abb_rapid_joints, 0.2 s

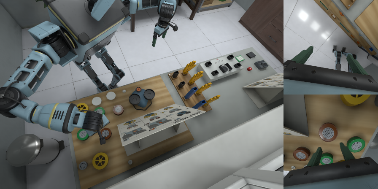R joints 137 65 -113 101 -82 83 44, 487 -390 85, -10 2 -99, -18 -98 0, 58. L joints 116 68 -66 131 101 -105 64, 380 296 192, -1 -1 -100, -1 -100 1, 110. Torso joints 325. Base. Camera 715 -393 839, -22 38 -90, 77 63 8
T_ROB_R: MoveAbsJ [136.8,64.8,-113.0,101.0,-81.6,83.1,44.2], vmax, fine, tool0;
T_ROB_R: g_MoveTo 57.8;
T_ROB_L: MoveAbsJ [116.2,68.2,-65.7,131.5,101.2,-105.0,63.6], vmax, fine, tool0;
T_ROB_L: g_MoveTo 110.0;
Set_torso [325.5];
Set_base [0.0,0.0,0.0];

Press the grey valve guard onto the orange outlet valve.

T_ROB_R: MoveAbsJ [135.6,66.9,-112.1,94.1,-83.2,83.2,34.5], vmax, fine, tool0;
